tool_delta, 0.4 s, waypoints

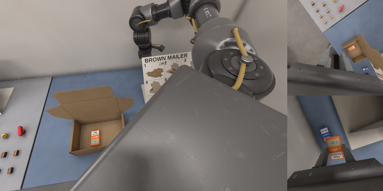R 36 594 598, 20 98 7, 1 7 -100, 43. L -451 314 83, 0 100 0, 62 0 79, 34. Base. Head -52 57. Camera 1528, 0 84 54, 100 0 0

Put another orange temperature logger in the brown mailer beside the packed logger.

R411555442481492474495 L500499501500501501500 B500500500
